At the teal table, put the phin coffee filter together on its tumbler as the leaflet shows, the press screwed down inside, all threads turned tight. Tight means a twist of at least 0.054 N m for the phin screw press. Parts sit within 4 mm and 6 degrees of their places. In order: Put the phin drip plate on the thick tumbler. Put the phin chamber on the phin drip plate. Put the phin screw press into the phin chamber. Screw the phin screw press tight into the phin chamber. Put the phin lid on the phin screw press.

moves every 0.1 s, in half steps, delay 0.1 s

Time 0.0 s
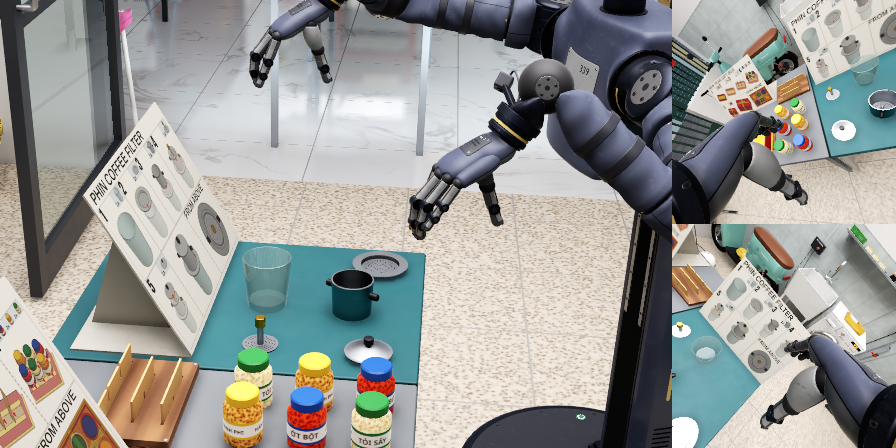C525 R487644706500600500403500477096t515488623i521606624m504606625r487607622l472604602e529626785 L548660601500600500597500523096t515512623i521394624m504394625r488393622l472396602e634660588

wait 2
Li501500500r500511501l500502501
Li502500500m501500500r500542494l502524507
Li502500500m502500500r502563467l506554496
Lr503551448l507561468
Lr502523457l505538455
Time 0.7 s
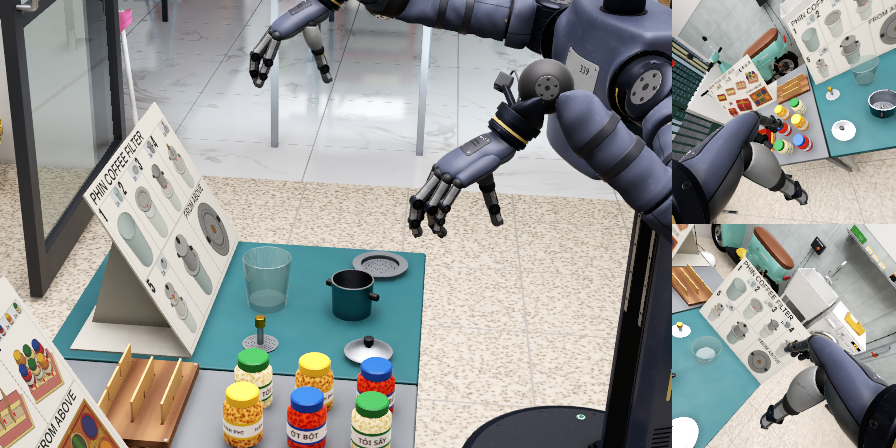C525 R487644706500600500403500477096t515488623i521606624m504606625r487607622l472604602e529626785 L548660601500600500597500523096t515512623i523395624m505394625r488438613l474423609e634660588

Ll501510466
Ll500499484
Lr500500498
Lr500499496l501500496
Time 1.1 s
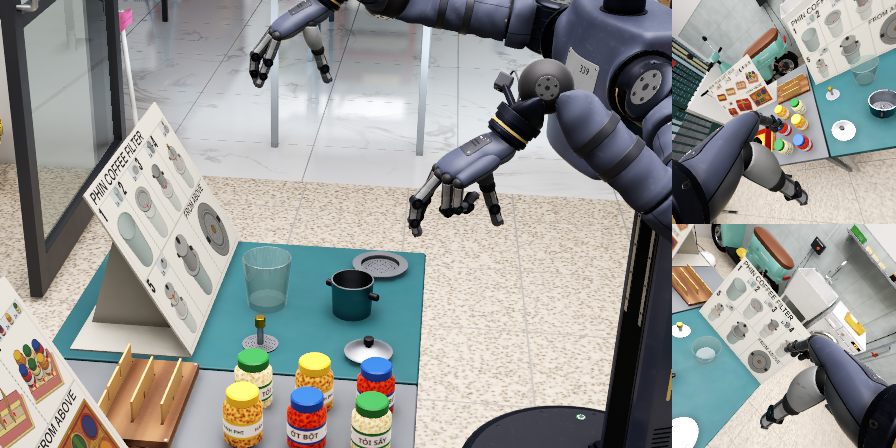C525 R487644706500600500403500477096t515488623i521606624m504606625r487607622l472604602e529626785 L548660601500600500597500523096t515512623i523394624m506394625r490461570l478461562e634660588

Ri501500500r500489501l500498501 Lr500500498
Ri502500500m501500500r500458494l502476507 Lr500500498
Ri502500500m502500500r502437467l506446496 Lr500500498
Rm502500500r503450448l507439468
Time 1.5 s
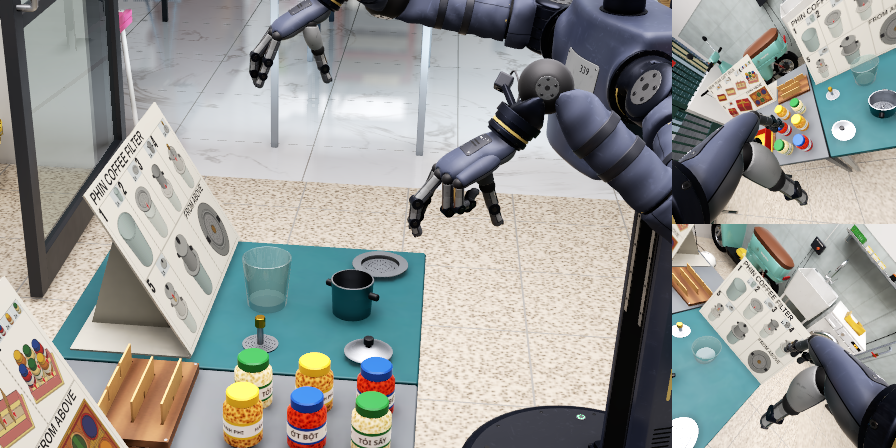C525 R487644706500600500403500477096t515488623i522605624m504606625r487590622l472597606e529626785 L548660601500600500597500523096t515512623i523394624m506394625r490460568l479461559e634660588

Rr502477457l505462455
Rl501489465
Rl500500486
Rr500500498l500501494
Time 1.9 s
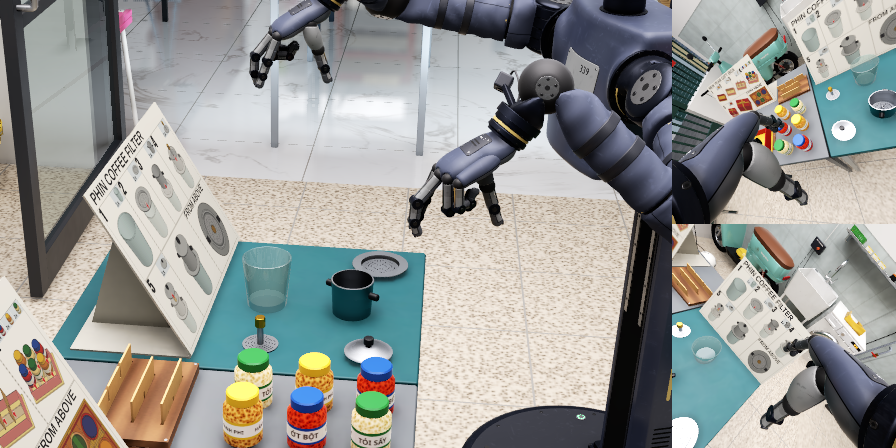C525 R487644706500600500403500477096t515488623i523606624m506606625r490539571l479538566e529626785 L548660601500600500597500523096t515512623i523394624m506394625r490460566l479461559e634660588

Rr500500498 B505500505
Rr500500498 B518500518
Rr500500498 B531501531
R491506492 L492506493 B535501535
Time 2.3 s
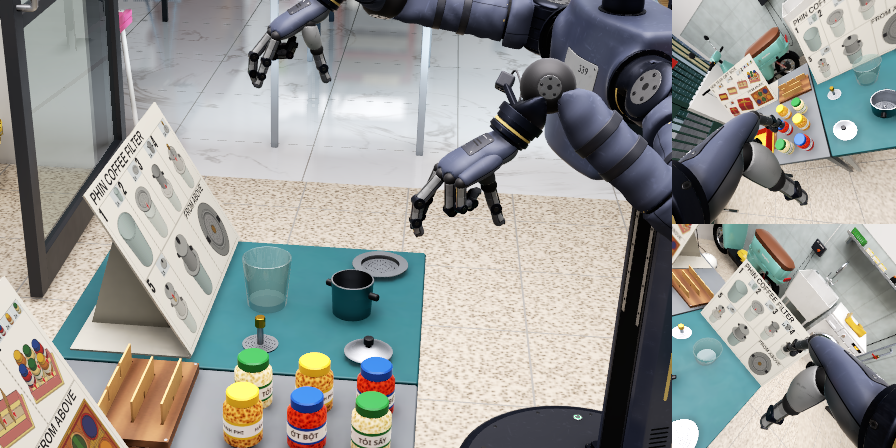C525 R486643703499600500403499475096t515488623i523606624m506606625r490539569l478539560e525626782 L549660600500600500597501525096t515512623i523394624m506394625r490460566l479461559e634660587

Rr500500498 B527501527
Rr500501499 B512500512
R513490510r500501499 L511492509
hold
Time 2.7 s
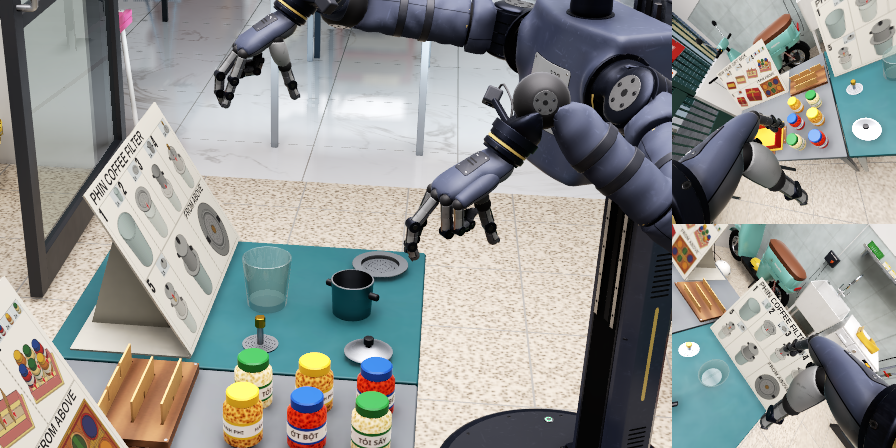C525 R474645686501600501405501467096t515488623i523606624m506606625r490540567l478539560e510626770 L546662587501600501595499532096t515512623i523394624m506394625r490460566l479461559e634660584

hold
hold
L488508493
hold
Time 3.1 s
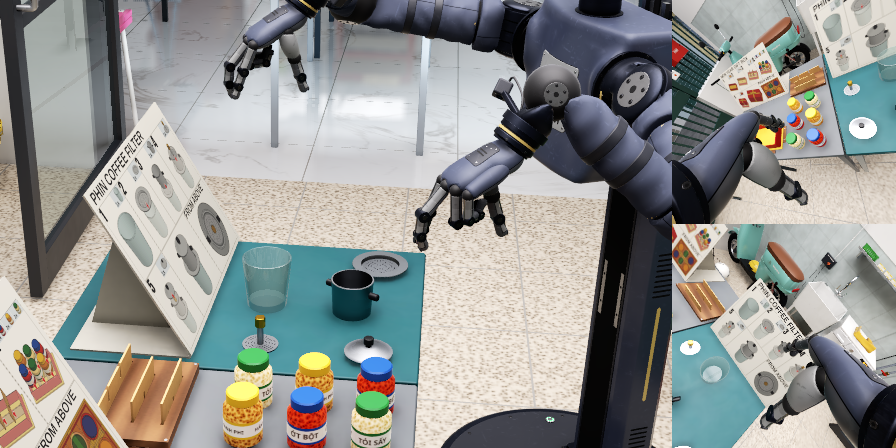C525 R477644688499600500405500468096t515488623i523606624m506606625r490540566l478539560e511626771 L548660589500600500595500532096t515512623i523394624m506394625r490460566l479461559e634660585

hold
hold
hold
Le505494499
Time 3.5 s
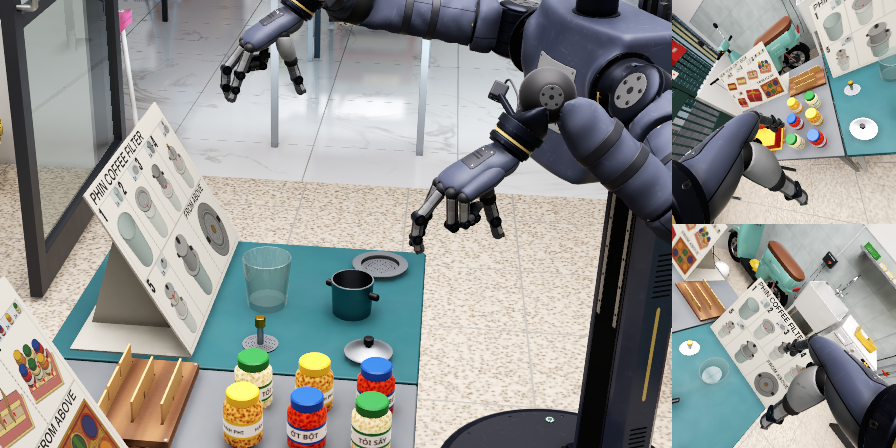C525 R477644688499600500405499468096t515488623i523606624m506606625r490540566l478539560e511626771 L548660590500600500595500532096t515512623i523394624m506394625r490460566l479461559e634660585

Le519470495
Le535446492
Le541436493
Le534442497
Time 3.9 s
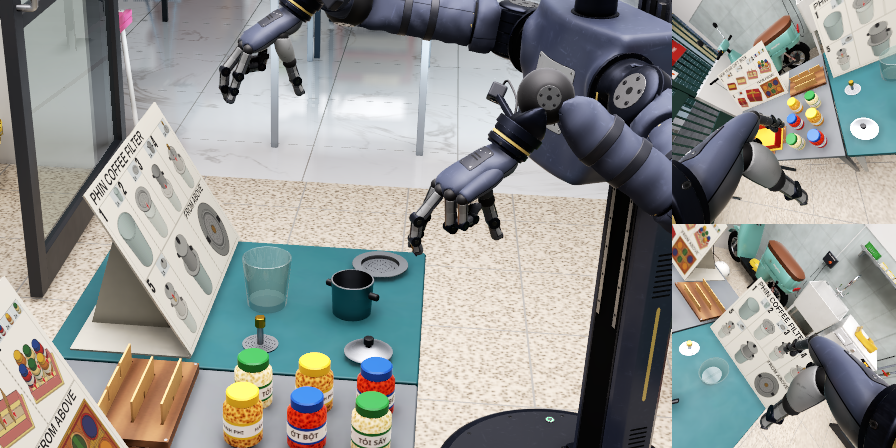C525 R477644688500600500405500468096t515488623i523606624m506606625r490540566l478539560e511626771 L548660589500600500595500532096t515512623i523394624m506394625r490460566l479461559e640650583

Le526454499
Le519464499
Le512474500
Le508478498
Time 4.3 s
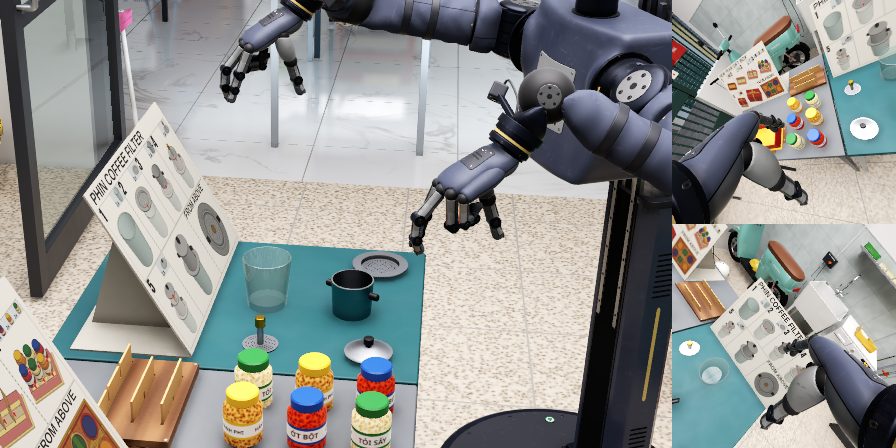C525 R477644688500600500405500468096t515488623i523606624m506606625r490540566l478539560e511626771 L547660589500600500595500532096t515512623i523394624m506394625r490460566l479461559e644643583

hold
Le506486501
hold
Re502498501 Le506486501
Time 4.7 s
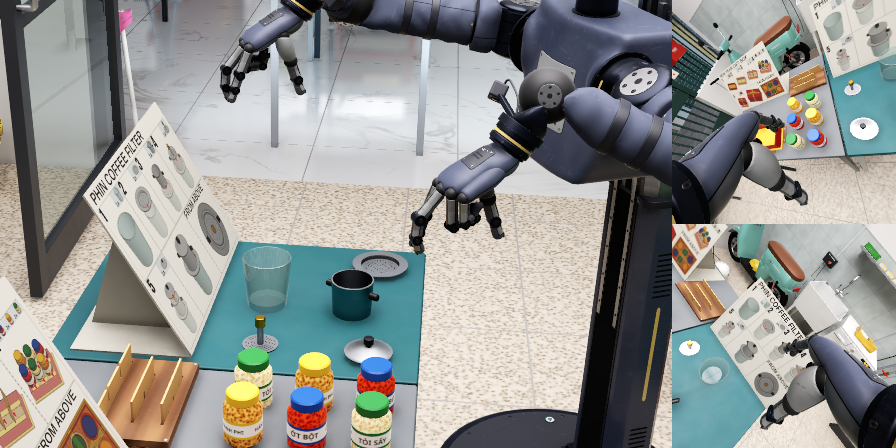C525 R477644688500600500405500468096t515488623i523606624m506606625r490540566l478539560e511626771 L548660589500600500595500532096t515512623i523394624m506394625r490460566l479461559e645640583

hold
hold
hold
hold
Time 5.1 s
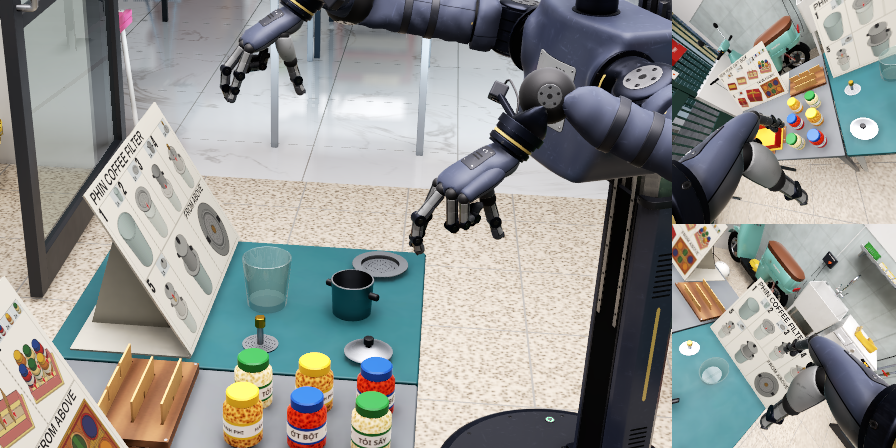C525 R477644688500600500405500468096t515488623i523606624m506606625r490540566l478539560e511626771 L548660589500600500595500532096t515512623i523394624m506394625r490460566l479461559e646638583

hold
Re503478506
Re507462516
Re510454515
Re511454513
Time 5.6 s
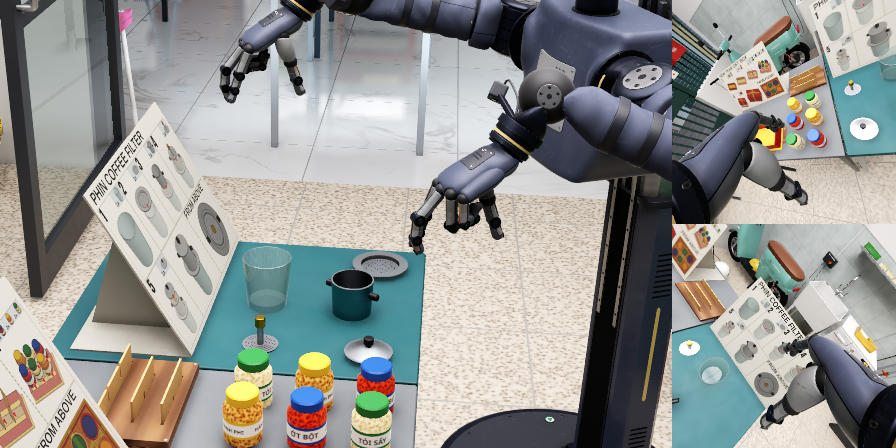C525 R477644688499600500405500468096t515488623i523606624m506606625r490540566l478539560e511622772 L548660589500600500595500532096t515512623i523394624m506394625r490460566l479461559e646638583

hold
hold
hold
hold
hold
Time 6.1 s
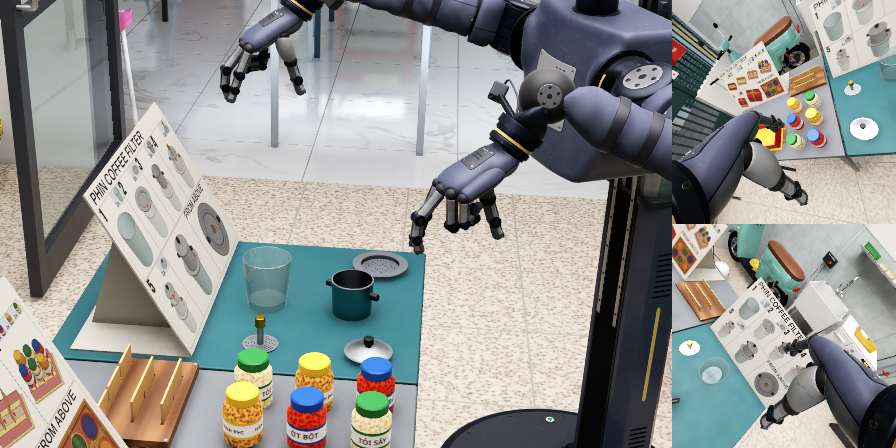C525 R477644688500600500405500468096t515488623i523606624m506606625r490540566l478539560e513616774 L548660589500600500595500532096t515512623i523394624m506394625r490460566l479461559e646638583

R509516505497514498500t500505501i500492501m500495500 L505506524504496498500t500495501i501508501m500505500
R519534511494528494500t500512501i500485501m500488500 L507514548506490494500t500488501i501515501m500512500
R525550517492540491500t500512501i501486501m500488500 L509520568507486492500t500488501i500514501m500512500
R529560521488548489500t500513500i501489500m500488500e497516510 L511522580508482491500t500487500i500511500m500512500
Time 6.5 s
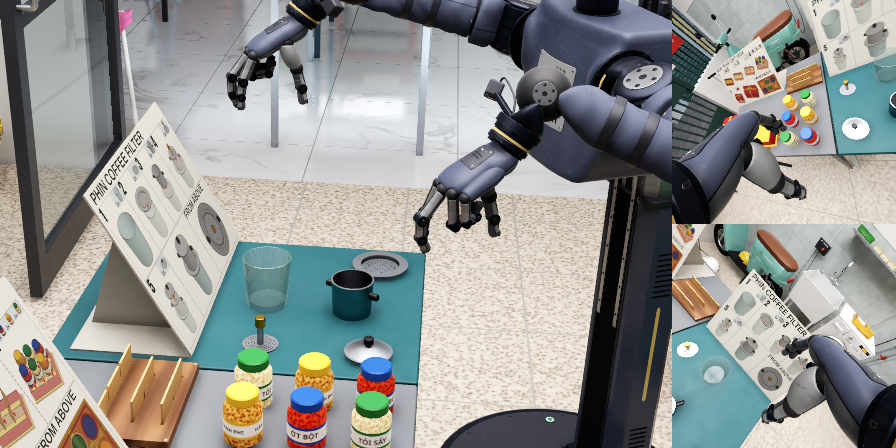C525 R480649689502600497402501481085t515496624i523594626m506598625r490540566l478539560e512617775 L549662596503600503593496536085t515504624i524406626m506402625r490460566l479461559e645639583

R534568524486554488500t500512500i500489500m500488500 L513524593509480489500t500488500i500511500m500512500
R537570524486558488500t500513500i500489500m500488500 L515526599510478487500t500487500i500511500m500512500
R538574522487560486500t500513500i500489500m500488500 L516528601511478488500t500487500i500511500m500512500
R540574523487560486500t500511500i500488500m500488500 L511532601511478488500t500489500i500512500m500512500
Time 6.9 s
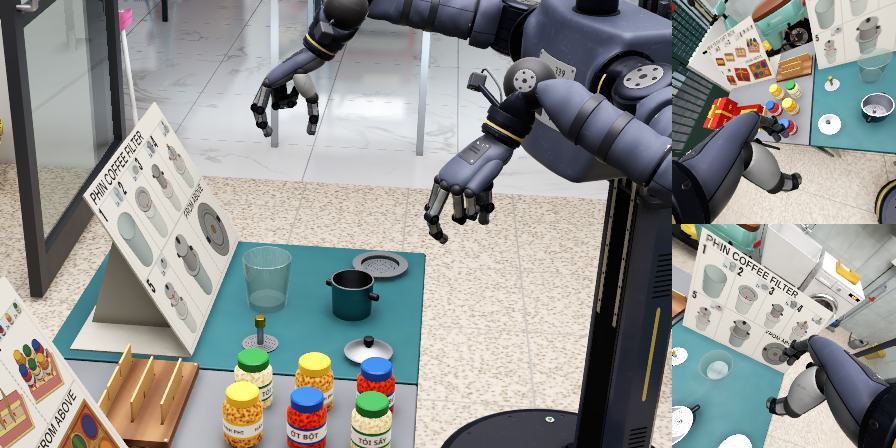C525 R488666694508598483404512526052t515513624i524578626m506581625r490540566l478539560e511624776 L553669619510599512585485551052t515487624i524421626m506419625r490460566l479461559e631645582

R541574526485560487500t500510500i500492500m500488500e497530505 L502536600512478486500t500490500i500511500m500512500e401532508
R541572526485560487500t500509500i500494500m500495500e498520508 L490542598512476486500t500491500i500506500m500505500e393518514
R546568524486560485500t500502500i500496500m500495500e500512504 L473548591512476486500t500498500i500503500m500505500e397504519
R552564523487560486500t500503500m500497500e498512503 L459554583511478488500t500497500e401494524
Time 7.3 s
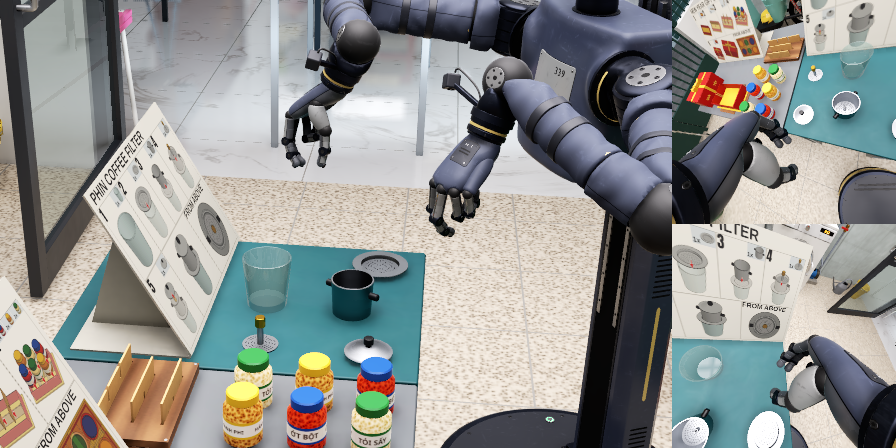C525 R496679698507595470423524559032t515524624i524570626m506571625r490540566l478539560e511629778 L552676638516596521574474562031t515476624i524431626m506429625r490460566l479461559e615650584

R559558522487560486500t500502499i500497499m500497499r500500499l501500499e500522504 L453558577511478488500t500498499i500502499e408488528
R564554521486560488500t501509498i499495499m500495499r500500497l501500498 L452558576511478488500t500491498i499505498m500504498r500499498l500500498e408488535
R568550523485560487500t500501500i500499500m500499500r500500499l501500500 L450558575511476488500t500498500i500501500m500501500r500499500l500500501e414508541
R570548522486560485500t500504500i500499500m500498500r500500499l500500499 L449558577511476488500t500496499i500502500m500503499r500500499l500500499e419526548
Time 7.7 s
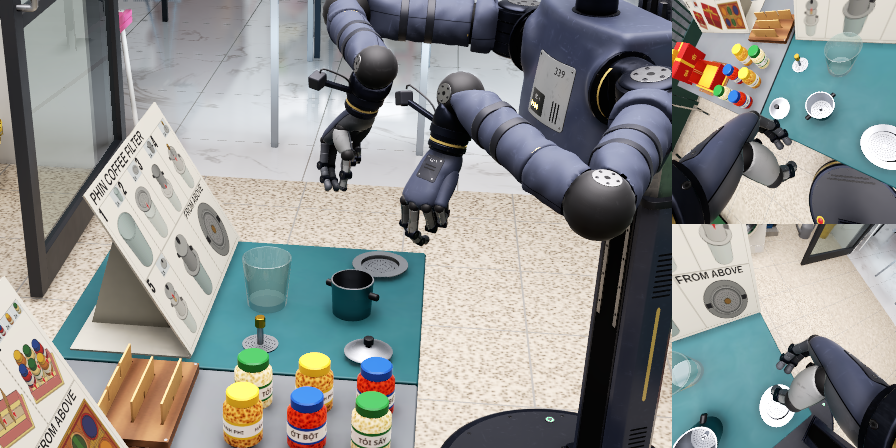C525 R511693703499590457463539584022t516529623i523565625m506566625r490540565l479539559e510636780 L541690657521592533558461571022t515471623i523435624m506433624r490460565l479461558e589649592

R570548522486560485500t499497501i500503500m500502500r500500501l500500501 L449560577510478490500t500503501i500497501m500499501r500500501l500500501
R571548520486560488500m500501500r500500501 L450560575510478490500
R571546520486560488500 L455556571510478490500
R565544519487556486500 L458552566510480490500
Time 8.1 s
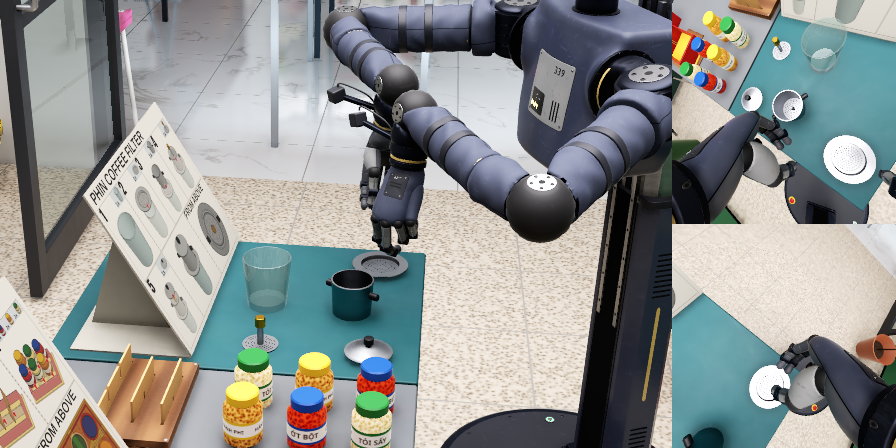C525 R526703707487586451506550586026t515526624i523567625m506567625r490540566l479539560e511646782 L530703674522587544542451576026t515473624i523433625m506433625r490460566l478461559e574657605

R552542514488548489500 L463548557508484493500
R535538507492538491500 L470544545507488495500
R513536498496522495500 L480536530
R493532492 L489530519
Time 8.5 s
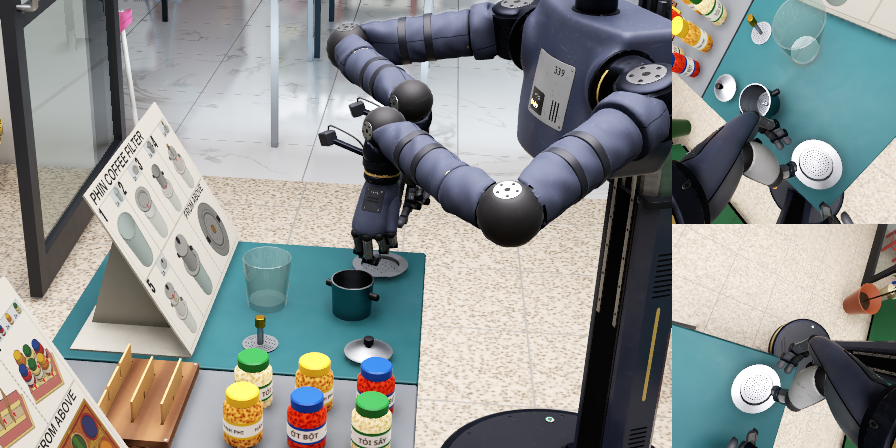C525 R534710709479584450532554578027t515526624i523568625m506567625r490540566l479539560e512653785 L524711684522584550533445577026t515474624i523432625m506433625r490460566l478461559e569662613

R491520492 L494516510
hold
hold
hold
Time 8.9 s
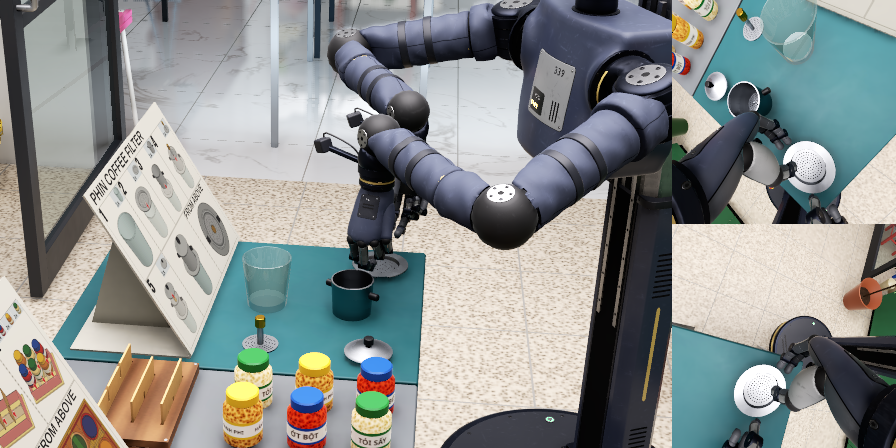C525 R532714708478584450533554577027t515526624i523568625m506567625r490540566l479539560e513656784 L523714686522584550533445577026t515474624i523432625m506433625r490460566l478461559e567665616

R500516500 L500516500
R498530499 L501530503e502508501
R498532499 L501532503
R500526500 L499526502
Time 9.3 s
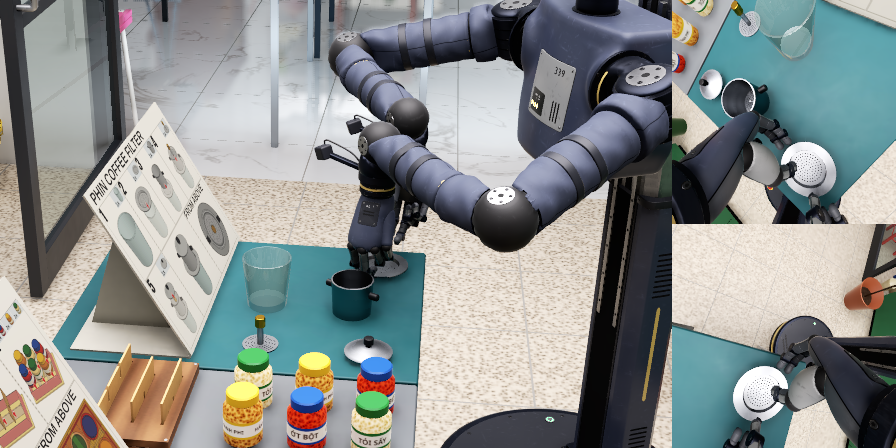C525 R532719708478584450533554577027t515526624i523568625m506567625r490540566l479539560e514658784 L523719686522584550533445577026t515474624i523432625m506433625r490460566l478461559e568666616

R500524500 L502524501
R500520500 L502520501
R500512500 L500512500
hold
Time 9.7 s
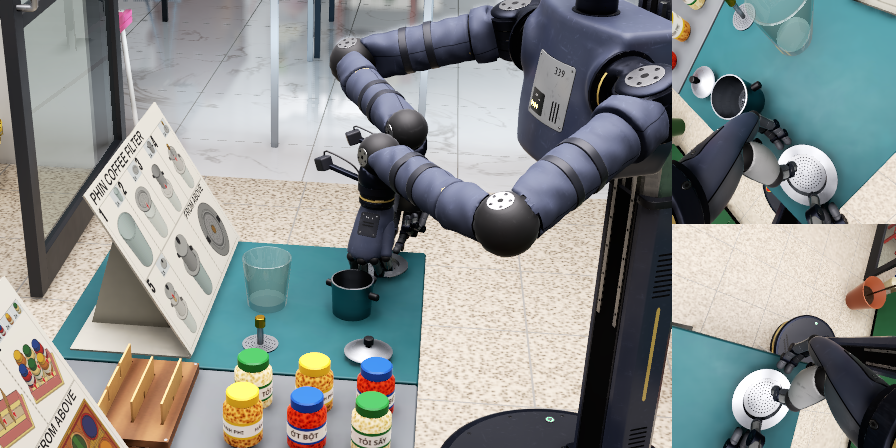C525 R532723708478584450533554577027t515526624i523568625m506567625r490540566l479539560e514660784 L523723686522584550533445577026t515474624i523433625m506433625r490460566l478461559e568668616

Lm501499500
Li501499500
hold
R499500497 L502500504
R497500494m501501501 L503500506
R496500491 L504500509
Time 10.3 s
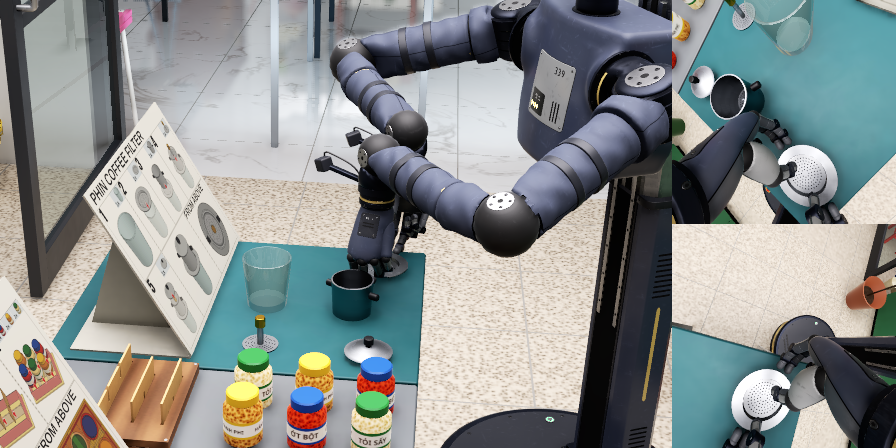C525 R532723708478584450532554578026t515526624i523567625m506567625r490540566l479539560e514660784 L523723686522584550533446577026t515474624i524433625m507433625r490460566l478461559e568668616

R496500491 L504502509
R495500493 L503502506
R495500493m500501500 L503502506m500499501
L503502506
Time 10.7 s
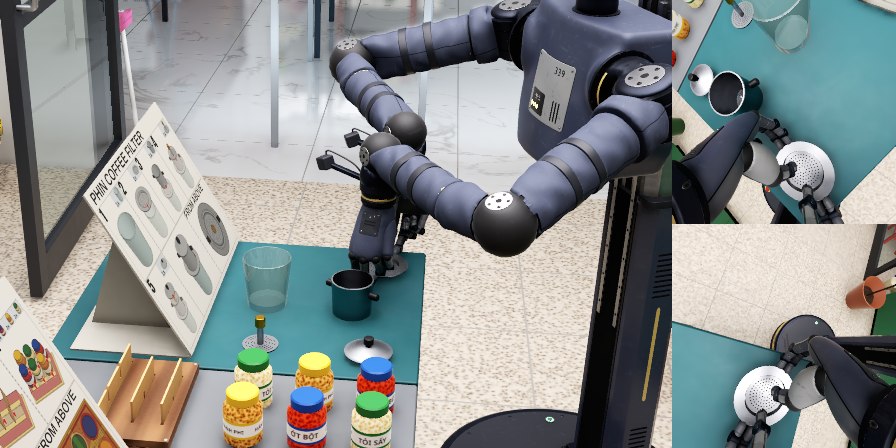C525 R531723706479584450533554578027t515526624i523568625m507568625r490540566l479539560e514660783 L523723688521584550533446577027t515474624i524432625m507432625r490460566l478461559e568668617

R498498496 L503500506m499500500
R498486496i500499500m499499500 L502488504i499501501
R496470495i500498500 L501472503501498498500
R485456489497496501500m499497500 L491456492500494500500i499503500m500502500
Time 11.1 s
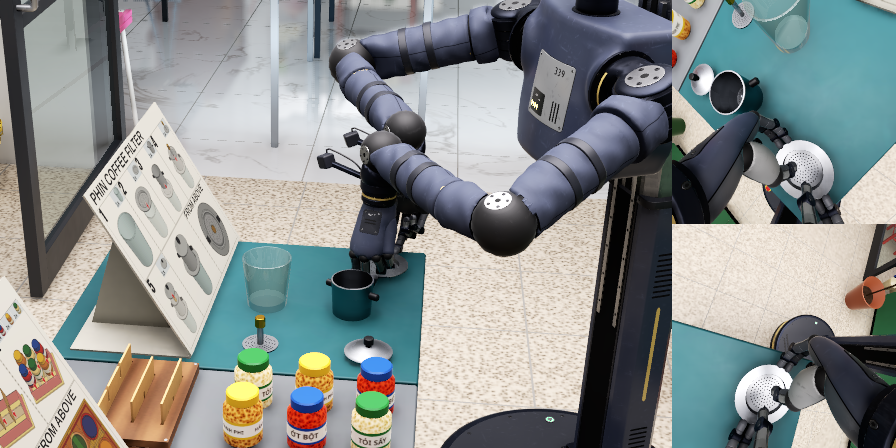C525 R531721706479584451533554578029t515526624i524570625m506570626r490540566l479539560e513659782 L524721688522584550533446577030t515474624i524429626m506430626r490460566l478461559e567667617

R470448480498490499500i500497500 L479448484502490501500m500503499
R446448466498482499500i500496500m500496499 L462448466502484501500i500505499m500504499
R424452452499474502500 L445454452501476498500e494466490
R411454442499470502500m500495499 L435454444501470498500i500505498m500504499
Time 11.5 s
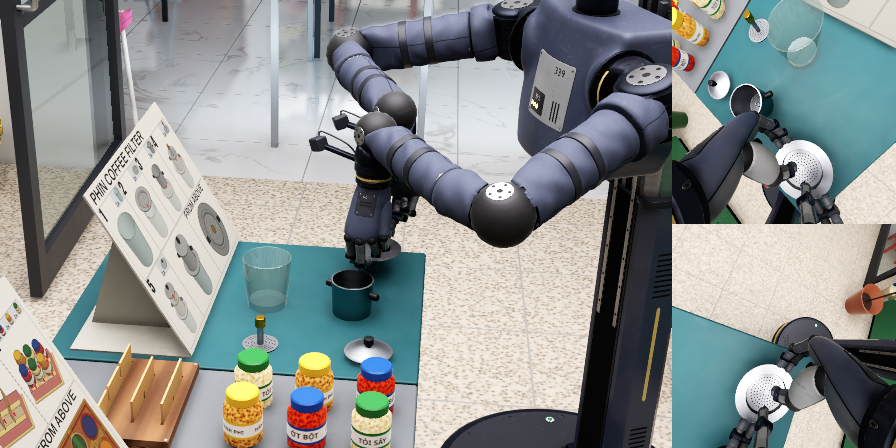C525 R525712702483584449527554580029t515526624i524570626m506570626r490540566l479539560e512654781 L519712684517584551527446580029t515474624i524430626m506430626r490460566l478461559e567664616

R406452439498468499500i500496499 L432454442500468500500
R406452439497468501500i500495499 L433454443502468501500i499505498m500504499
R408454440497468501500m500495499 L435454444502470501500i499505499
R416464442499472502500 L438464451502472501500m501504499
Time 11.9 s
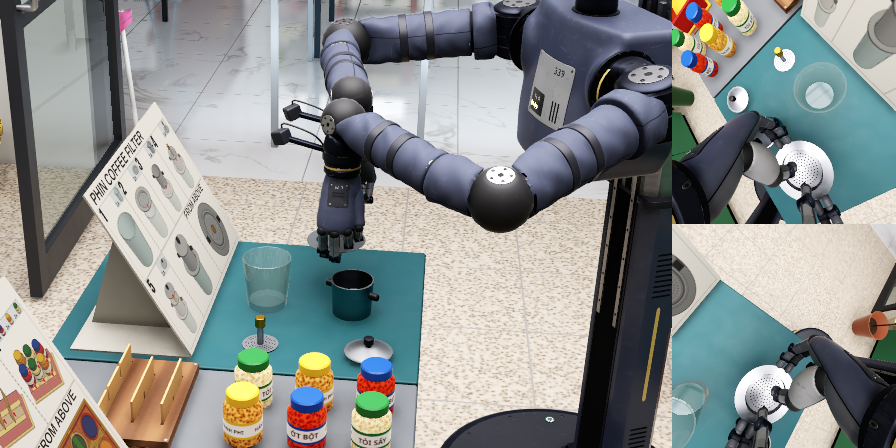C525 R506703691495584446509554584028t515526624i524568626m506569626r490540566l479539560e510647772 L504703671506584554508446584028t515474624i524431625m506431625r490460566l478461559e565657615

R424474444499476502500i499496499 L441474454500476500500
R432486449497486501500m500496498 L442486460500486500500
R442494453 L443494463
R449502457 L447502467i499505500e483482522
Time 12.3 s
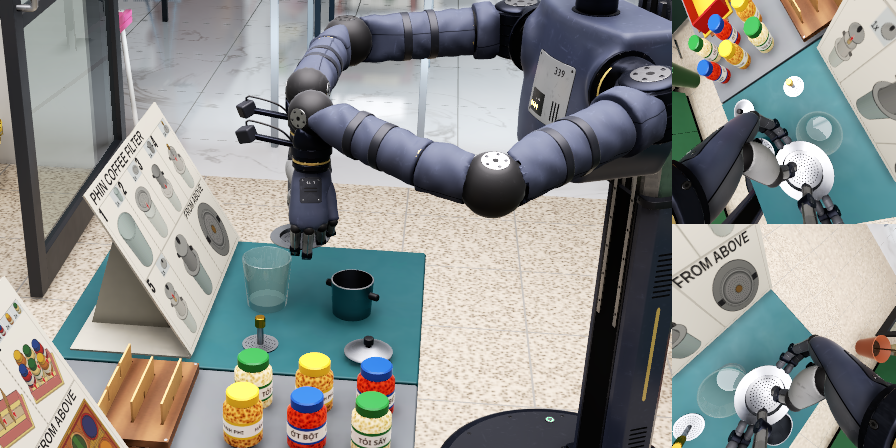C525 R488697679504584447495554584027t515526624i524567625m506568625r490540566l479539560e511643757 L490697659497584554494446584027t515474624i524432625m507432625r490460566l478461559e561652619

R454506460i499497499 L451506472m499504500
R463506467 L462506478
R476504474 L473504487
R488500484 L484500495
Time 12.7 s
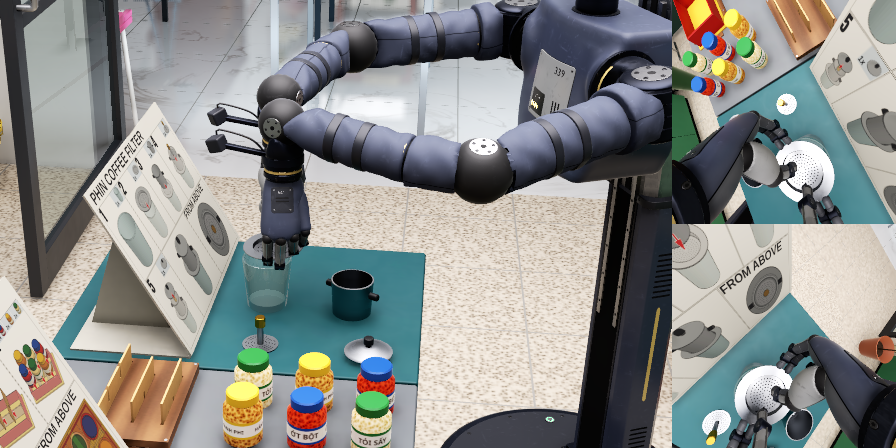C525 R480698673504584447495554584027t515526624i523567625m506568625r490540566l479539560e513642749 L481698653497584554494446584027t515474624i523432626m506432626r490460566l478461559e558650623

Rm501497500 Lm500503499
R501500494
Ri500498500 Li500504499
Li500504498
